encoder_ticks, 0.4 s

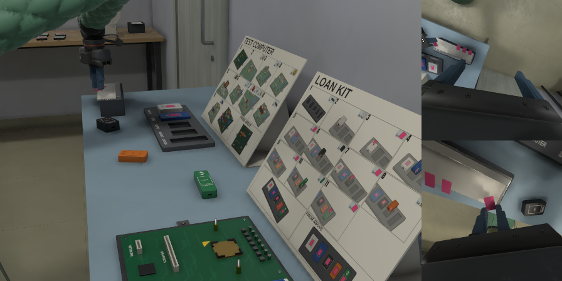R joints 116 5 -108 107 -69 69 69, 571 222 106, 0 1 -100, 42 -91 0, 19. L joints 7 115 14 116 122 -96 29, 532 518 358, 0 0 -100, 0 100 0, 110. Torso joints 504. Camera 323 -1234 466, 38 85 -36, 91 -41 0
3369,2109,824,3271,1266,2831,2834,19,2127,3362,2205,3367,3435,953,2382,110,504

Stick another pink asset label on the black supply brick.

3330,2209,844,3345,1209,2872,2410,14,2128,3361,2205,3366,3434,952,2381,110,504
